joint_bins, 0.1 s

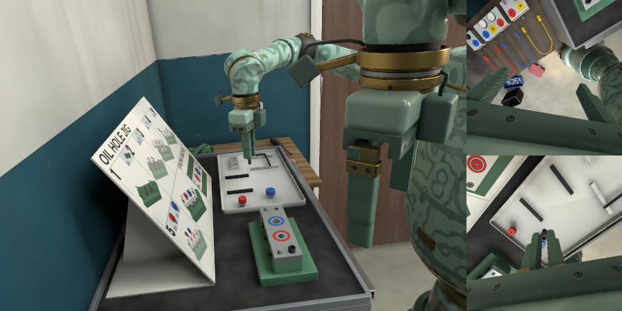R joints 122 41 -108 97 -106 104 -131, 503 -217 1073, 1 0 -100, -50 -87 0, 11. L joints 157 49 -126 106 164 -113 37, 418 272 1204, 1 0 -100, -71 -70 0, 110. Torso joints 318. Base. Camera 577 545 1388, -4 -92 -39, -99 8 -9

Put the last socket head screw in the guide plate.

128 122 130 128 130 127 120 15 128 128 128 128 128 128 128 255 128 128 128 128
